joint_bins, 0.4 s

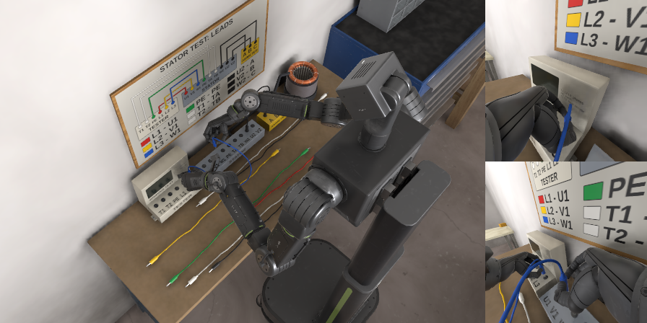R joints 38 6 -42 69 69 -52 10, 542 100 993, -35 62 -70, 87 49 0, 2, tips 17 28 91, 15 47 92, 6 38 53, -8 36 47, -19 35 43. L joints 0 12 -13 101 -23 -51 103, 549 220 932, 63 -35 -69, -49 -87 0, 2, tips 14 -28 91, 15 -48 92, 5 -38 53, -9 -36 47, -18 -35 43. Torso joints 877. Base. Camera -180 704 2383, 37 -38 -85, -72 -70 1

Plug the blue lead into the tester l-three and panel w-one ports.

128 128 128 128 128 128 128 0 128 128 128 128 129 129 128 128 128 128 128 128 128 128 128 130 134 121 124 127 128 138 0 127 129 129 128 128 128 128 128 128 128 128 128 128 128 128 128 128 128 128
